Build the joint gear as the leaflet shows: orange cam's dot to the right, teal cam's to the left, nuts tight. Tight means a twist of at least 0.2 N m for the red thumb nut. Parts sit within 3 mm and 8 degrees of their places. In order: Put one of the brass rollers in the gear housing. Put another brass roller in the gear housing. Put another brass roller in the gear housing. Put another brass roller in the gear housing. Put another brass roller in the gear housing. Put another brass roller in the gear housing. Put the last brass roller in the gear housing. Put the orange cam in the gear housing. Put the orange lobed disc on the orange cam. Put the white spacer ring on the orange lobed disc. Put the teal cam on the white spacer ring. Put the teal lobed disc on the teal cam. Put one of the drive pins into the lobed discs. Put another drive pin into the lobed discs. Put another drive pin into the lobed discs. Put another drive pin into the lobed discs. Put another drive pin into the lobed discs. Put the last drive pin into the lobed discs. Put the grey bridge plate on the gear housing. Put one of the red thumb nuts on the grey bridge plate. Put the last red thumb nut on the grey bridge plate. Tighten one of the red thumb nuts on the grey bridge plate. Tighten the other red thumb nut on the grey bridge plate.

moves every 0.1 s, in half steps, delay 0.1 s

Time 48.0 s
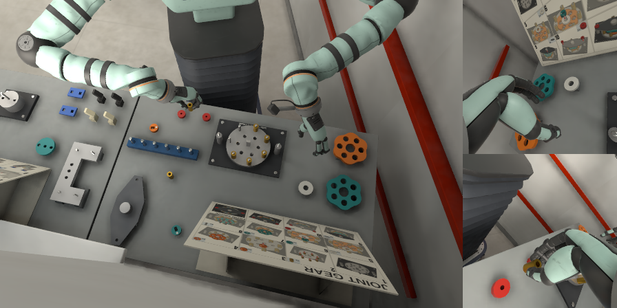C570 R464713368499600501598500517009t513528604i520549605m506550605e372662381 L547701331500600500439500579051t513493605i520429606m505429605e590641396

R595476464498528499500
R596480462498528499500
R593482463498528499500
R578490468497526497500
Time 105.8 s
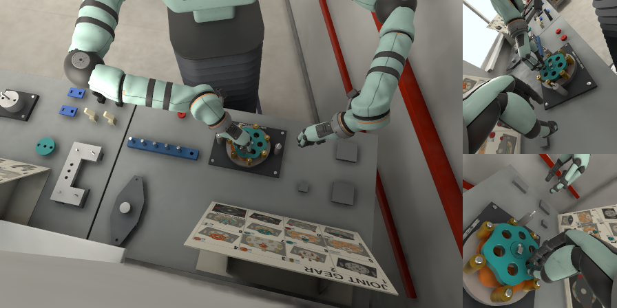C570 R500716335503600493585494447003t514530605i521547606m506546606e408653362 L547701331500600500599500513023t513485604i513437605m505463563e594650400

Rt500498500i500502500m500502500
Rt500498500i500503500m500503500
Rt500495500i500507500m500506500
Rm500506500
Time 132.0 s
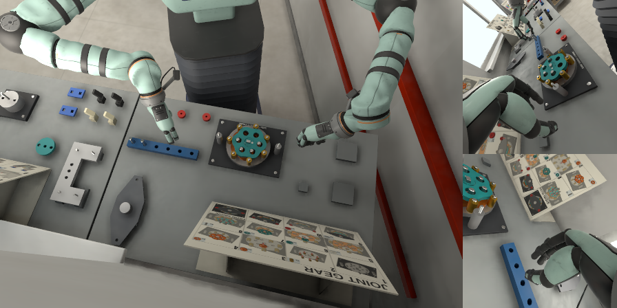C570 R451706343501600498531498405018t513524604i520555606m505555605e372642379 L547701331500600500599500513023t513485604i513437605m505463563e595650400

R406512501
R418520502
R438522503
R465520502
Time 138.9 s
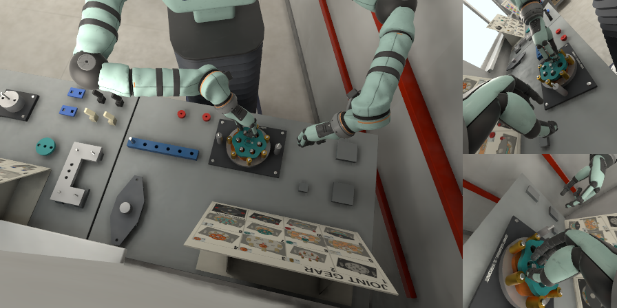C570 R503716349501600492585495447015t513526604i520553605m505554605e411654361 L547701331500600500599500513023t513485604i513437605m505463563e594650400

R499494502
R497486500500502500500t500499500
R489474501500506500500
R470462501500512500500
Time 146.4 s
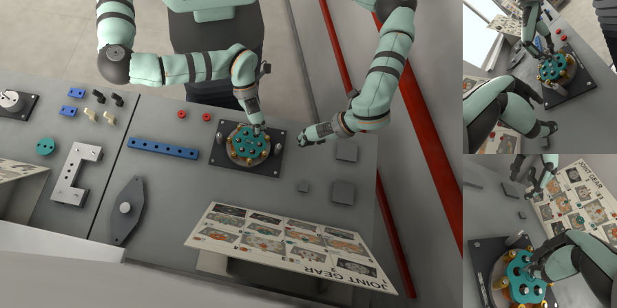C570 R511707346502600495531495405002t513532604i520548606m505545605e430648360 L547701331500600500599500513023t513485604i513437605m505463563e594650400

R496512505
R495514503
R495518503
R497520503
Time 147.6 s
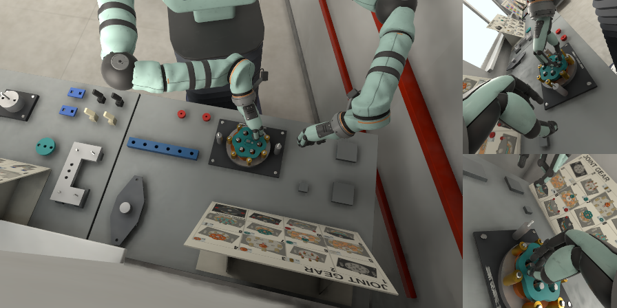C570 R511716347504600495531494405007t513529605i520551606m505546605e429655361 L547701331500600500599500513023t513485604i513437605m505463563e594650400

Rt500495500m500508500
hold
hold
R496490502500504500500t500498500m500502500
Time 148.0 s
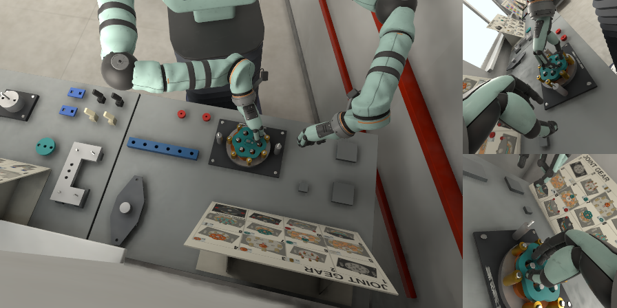C570 R511716347504600495531494405018t513524605i520555606m505554605e429655361 L547701331500600500599500513023t513485604i513437605m505463563e594650400

R493482499500508500500t500493500i500506500m500507500
R478476489500516500500t500489500i500511500m500511500e495480496
R460474480500524500500e484474494
R442478470500532500500
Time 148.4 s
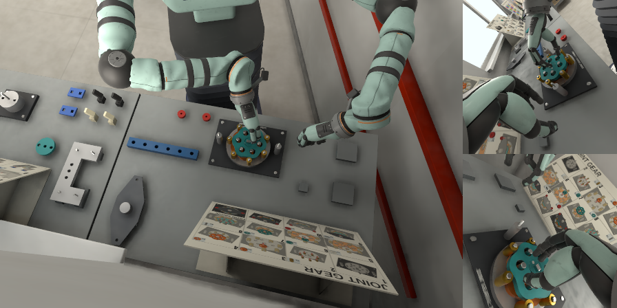C570 R507712345504600494522494403033t512517605i520563606m506563606e429652360 L547701331500600500599500513023t513485604i513437605m505463563e594650400

R430484463502536501500
R425490459502536501500
R422494456502536501500
R419498457502536501500
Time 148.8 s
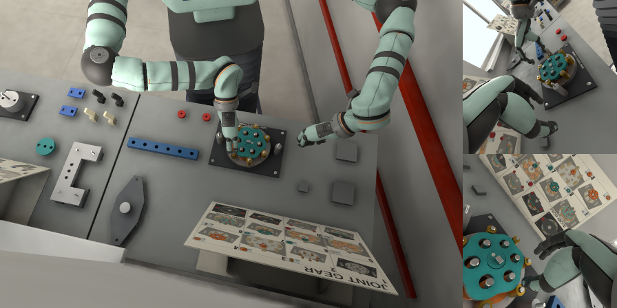C570 R492710336502600495495495400040t512513605i520566606m506566606e421648360 L547701331500600500599500513023t513485604i513437605m505463563e594650400

R418500455502536501500
R418500455502536501500
R419500454502536501500
R417498453502536501500
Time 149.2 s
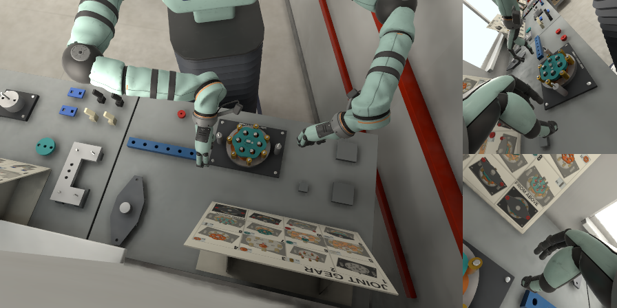C570 R474710326501600496468497405040t512513605i520566606m506566606e411647360 L547701331500600500599500513023t513485604i513437605m505463563e595650400

R416498454500536500500
R418500455500536500500
R418500455502536501500
R419500454502536501500
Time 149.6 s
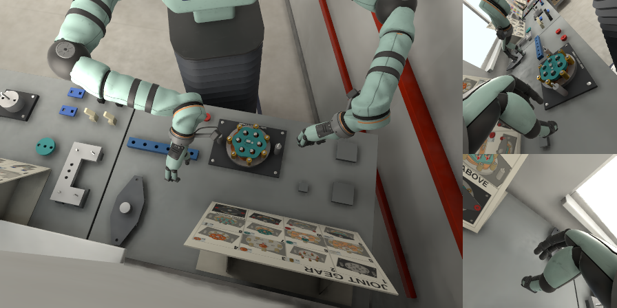C570 R458711316500600497446498416040t512513605i520566606m506566606e403646362 L547701331500600500599500513023t513485604i513437605m505463563e595650400

R419500454500536500500
R419500457500534500500
R419500457500534500500
R421502458500536500500
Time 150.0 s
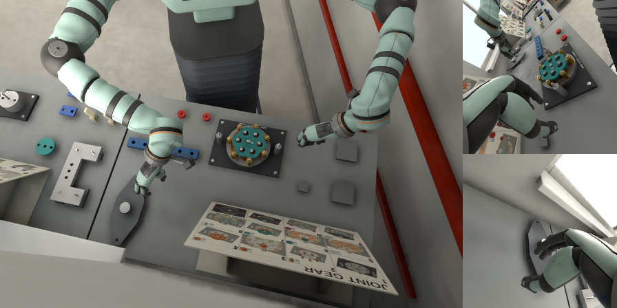C570 R438712304499600499423499437040t512513605i520566606m506566606e399646363 L547701331500600500599500513023t513485604i513437605m505463563e595650400

R423504458500536500500
R429508460500534500500
R437512466500532500500
R458514479500524500500
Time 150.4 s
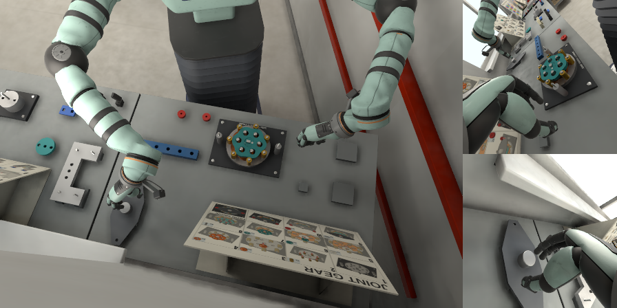C570 R421714294500600500408500460040t512513605i520566606m506566606e400648363 L547701331500600500599500513023t513485604i513437605m505463563e595650400

R478512489497514500500
R491506498497506500500
hold
R500496503
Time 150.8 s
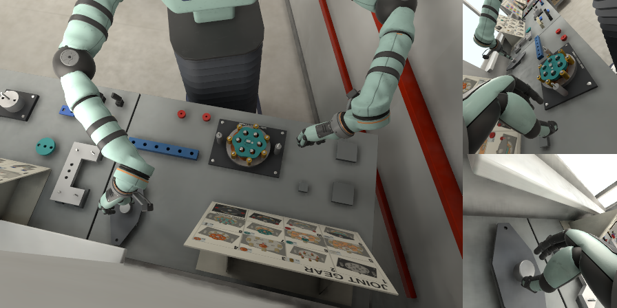C570 R416716292500600500405500469040t512513605i520566606m506566606e403651363 L547701331500600500599500513023t513485604i513437605m505463563e595650400

hold
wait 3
R502496504
hold
hold
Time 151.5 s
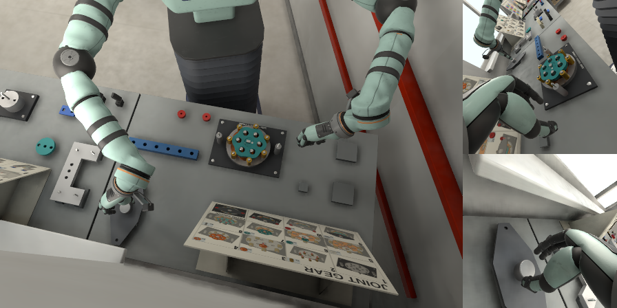C570 R417716292500600500405500469040t512513605i520566606m506566606e403651362 L547701331500600500599500513023t513485604i513437605m505463563e595650400

hold
R499506504
R501518506
R502522504
R500522503t500503500i500496500m500497500
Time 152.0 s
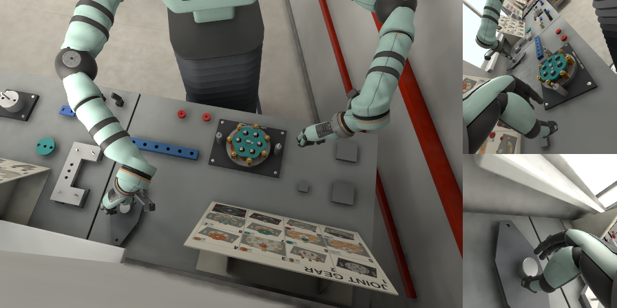C570 R417719292500600500405500469040t512513605i520566606m506566606e403653363 L547701331500600500599500513023t513485604i513437605m505463563e595650400

R499514504500502500500t500506500i500494500m500494500
R499506504i500494500
R499500502500500500500t500505500i500493500m500494500
Rt500504500i500493500m500494500
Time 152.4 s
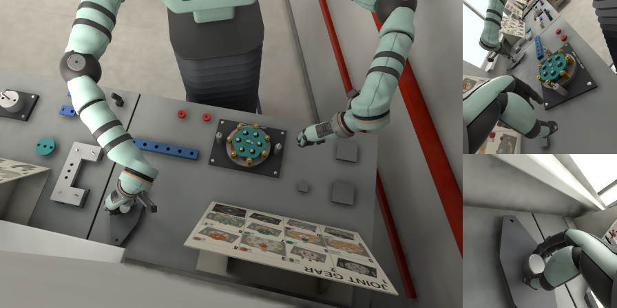C570 R417723292500600500405500470029t513518605i520560606m505561606e405655362 L547701331500600500599500513023t513485604i513437605m505463563e595650400

Rt500499500i500498500m500494500
Rt501504499i500496499m500498499
Rt501513497i499493498m500496498
Rt502521494i499490497m499493496
Rt502522494i499489497m499491497
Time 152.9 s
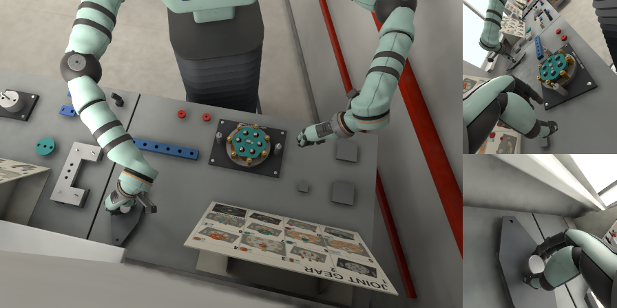C570 R417723292500600500405500470025t513519604i520557606m505557605e405655362 L547701331500600500599500513023t513485604i513437605m505463563e595650400

R499496504t502522494m500491497 Lt500503501i500496501m500500502
R499496504i498489497m500491497 Lt500510501i501490501m499497516
Lt500515501i503481500m498479535
Lt500520499i505483499m499459538
Lt501514499i504488499m501452524
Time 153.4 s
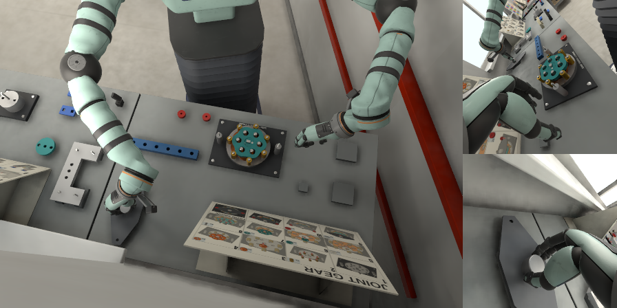C570 R417723292500600500405500470024t513520604i520557606m505557605e405655362 L547701331500600500599500513047t513497606i515422606m504454591e595650400

Lt500509498i504495499m502467507
Lt500505499i503496499
Li502497499m501494499
hold
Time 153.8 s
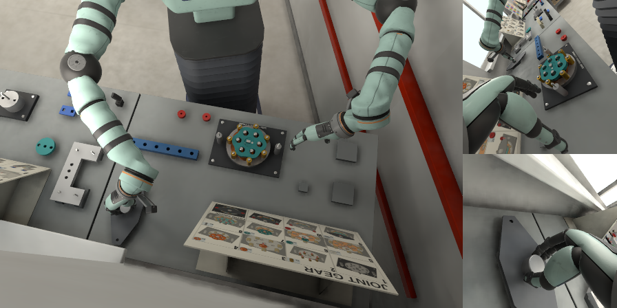C570 R417723292500600500405500470024t513520604i520557606m505557605e405655362 L547701331500600500599500513081t513510603i520412605m505413606e595650400

hold
R499490504
R502482504500498500500
R512476510500490500500
R526472519500482500500e486476501
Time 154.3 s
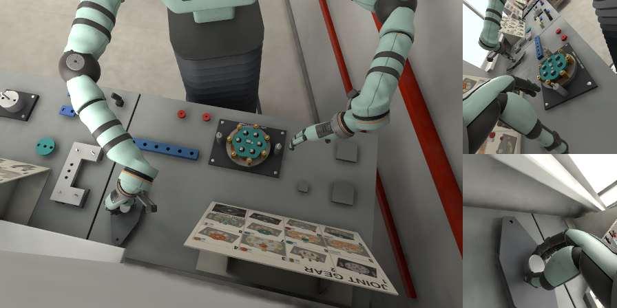C570 R417721292500600500405500469024t512520604i520557606m505557605e404654363 L547701331500600500599500513081t513511603i520411604m506410605e595650400

R542470527500474500500
R557472534500468500500
R566474539500466500500
R569478542500464500500
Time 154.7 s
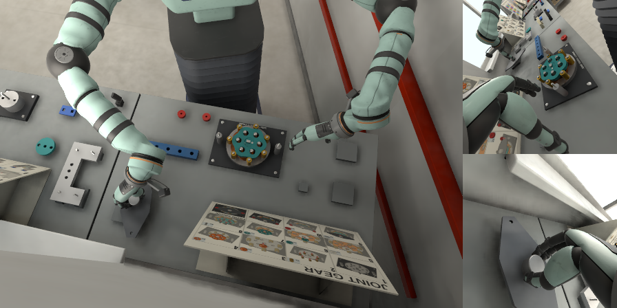C570 R426716297500600500413500451024t512520604i520557606m505557605e400649363 L547701331500600500599500513081t513511603i520411604m506410605e595650400

R571480540501464498500
R572480541501466498500
R574480543500466500500
R574482543502466501500
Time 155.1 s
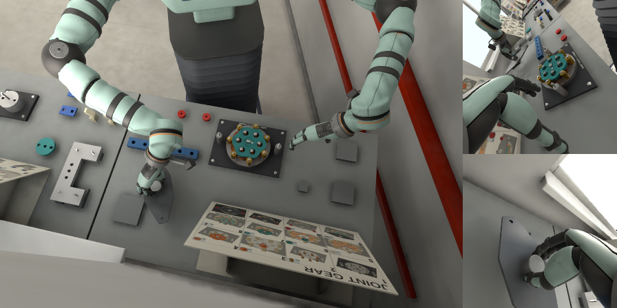C570 R442712306500600499429500430024t512520604i520557606m505557605e399646363 L547701331500600500599500513081t513511603i520411604m506410605e595650400

R572482541503466500500
R572482541501464498500
R572482541501466498500
R572482541501466498500
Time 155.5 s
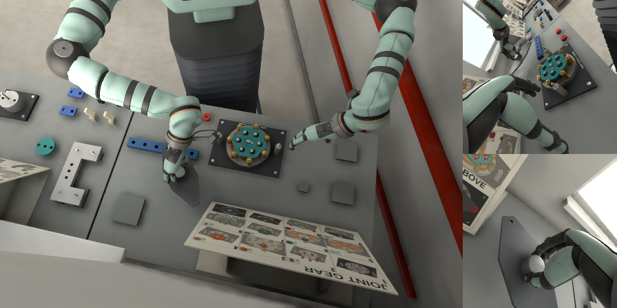C570 R459709315500600500450500413024t512520604i520557606m505557605e403645362 L547701331500600500599500513081t513511603i520411604m506410605e595650400

R572482541500464500500
R574482543500466500500
R571482543500466500500
R571482543501466498500
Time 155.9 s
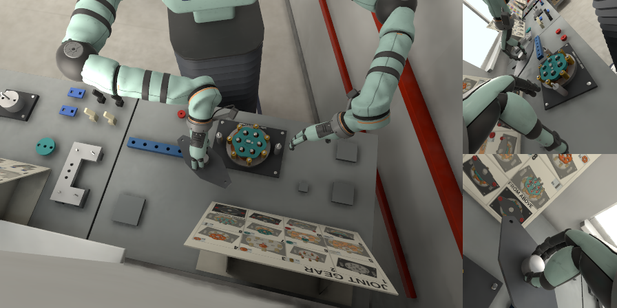C570 R476706324499600500475500403024t512520604i520557606m505557605e410645361 L547701331500600500599500513081t513511603i520411604m506410605e595650400

R569482542501466498500
R568484540498464499500e537500496
R566486539498464499500e535502498
R565490538501466498500e534508500
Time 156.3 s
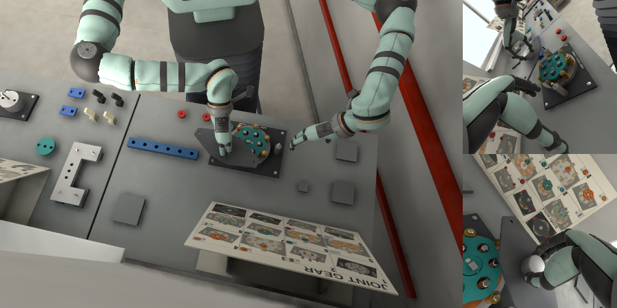C570 R492703333499600500502500400024t512520604i520557606m505557605e418644360 L547701331500600500599500513081t513511603i520411604m506410605e595650400

R556496533501468498500e533512501
R544502528501472498500
R524506518501482498500
R508508506498492499500
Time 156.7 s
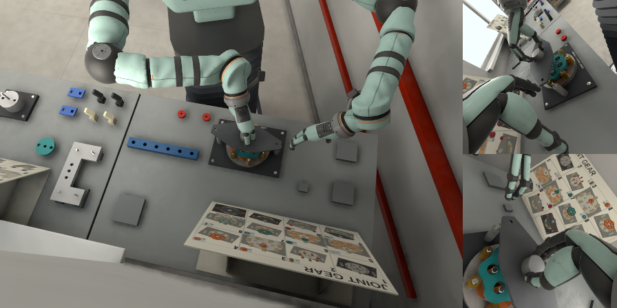C570 R505703340499600500526500404024t512520604i520557606m505557605e424646360 L547701331500600500599500513081t513511603i520411604m506410605e594650400

hold
hold
hold
R497496503
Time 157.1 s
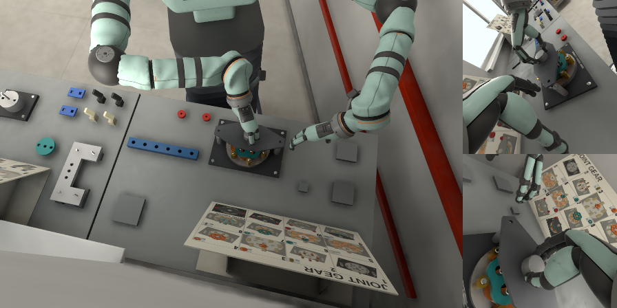C570 R506705341500600500530500405024t512520604i520557606m505557605e425648360 L547701331500600500599500513081t513511603i520411604m506410605e594650400

hold
R496496502
hold
R496496502
hold
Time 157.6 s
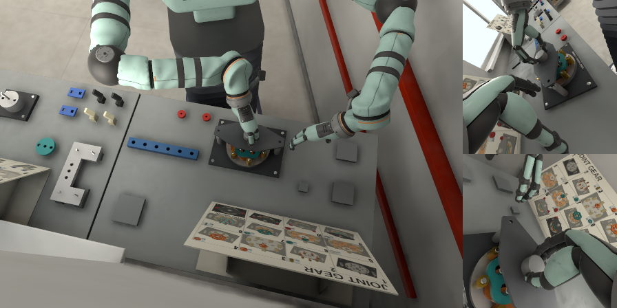C570 R506705341500600500530500405024t512520604i520557606m505557605e425648360 L547701331500600500599500513081t513511603i520411604m506410605e594650400

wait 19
R496500502501500498500
R496506502
R496506502
R497504503
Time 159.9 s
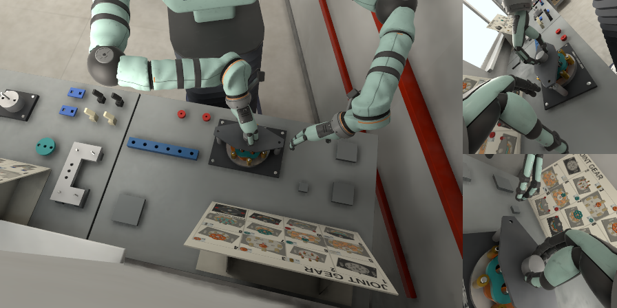C570 R506706340500600500530500405024t512520604i520557606m505557605e424649360 L547701331500600500599500513081t513511603i520411604m506410605e594650400

R499504502
R499502502
hold
R497496503
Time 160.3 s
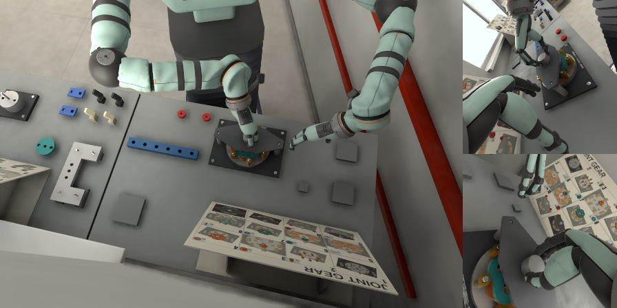C570 R506708340500600500530500405024t512520604i520557606m505557605e424650360 L547701331500600500599500513081t513511603i520411604m506410605e594650400

hold
Rt501521494i498488496
hold
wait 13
R496502502
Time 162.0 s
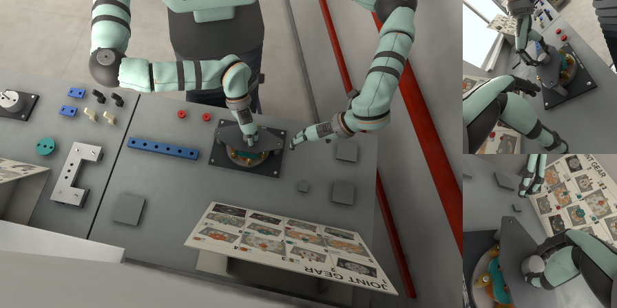C570 R506708340500600500530500405024t512520604i519557606m505557605e424650360 L547701331500600500599500513081t513511603i520411604m506410605e594650400

R497508500
R499508502
R497506503
R496504502
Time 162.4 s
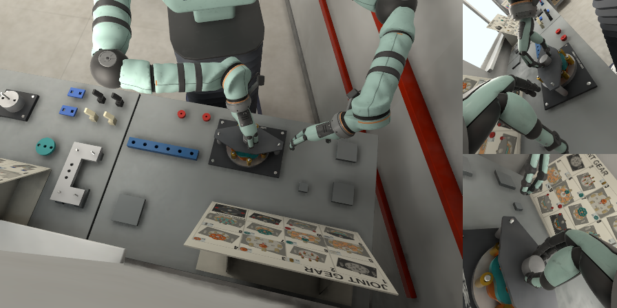C570 R506710340500600500530500405024t512520604i519557605m505557605e425651360 L547701331500600500599500513081t513511603i520411604m506410605e594650400

Rt501516496i499491498m500493498
R497498503t500506499i500497499m500498499
R499498502t500499500i500501500m500501500
Rt500499500i500501500m500501500
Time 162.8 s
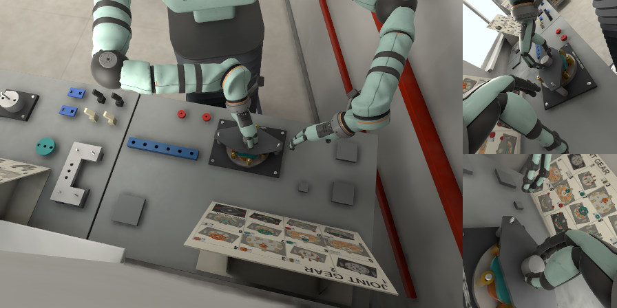C570 R506712340500600500530500405027t512518605i520558606m505558605e424652360 L547701331500600500599500513081t513511603i520411604m506410605e594650400

Rt500499500i500502500m500502500
Rt500498500i500502500m500502500
Rt500495500i500506500m500505500
Rt501494500i500507500m500506500
Rt501496500m500505500
Rt501499500
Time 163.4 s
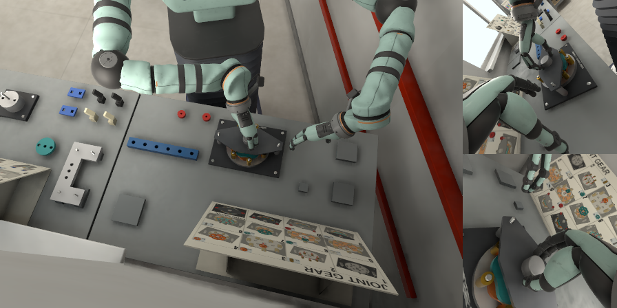C570 R506712340500600500530500405037t512513605i520564606m505563606e425652360 L547701331500600500599500513081t513511603i520411604m506410605e594650400

hold
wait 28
R497488503
R497478503t500503500i500497500m500498500 L497496503t500493501i500506501m500503500
R493476502500498500500t500506499m500497499 L493488505500498500500t500487501i500512501m500508500
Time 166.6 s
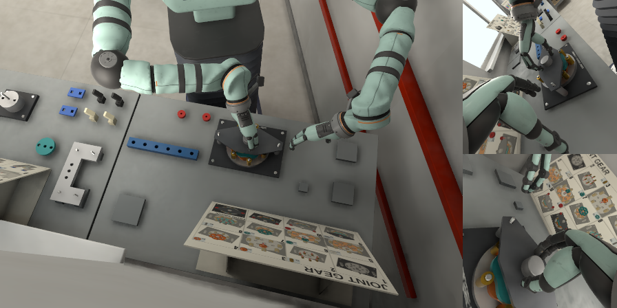C570 R506711340500600500530500405041t513512605i520566606m505566606e424652360 L547701331500600500599500513081t513511603i520411604m506410605e594650400

R486476504500492500500t500502500m500498500 L482480509500496500500t500485501i500514501m500512500
R468474510500482500500 L461482519500494500500t500487500i500512500m500512500
R447474514500474500500t500499500 L439488530500490500500t500487500i500511500m500512500
R432476517500468500500 L421498539500490500500t500493500i500510500m500512500
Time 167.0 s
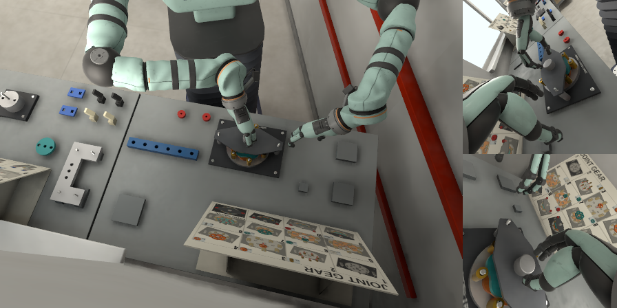C570 R502706341500600500537500407035t513515605i520564606m505563605e419649360 L543699333500600500599500516059t513495605i520426606m506422605e595648401

R425478519500466500500 L413508543500490500500t500493500i500505500m500511500e494494492
R422480519500466500500 L410514543502490501500i500504500m500505500
R421484518502468501500 L410516543502490501500t500499500i500502500m499500500
R421486518502468501500 L412520544500490500500t500495499i500504499m500502499
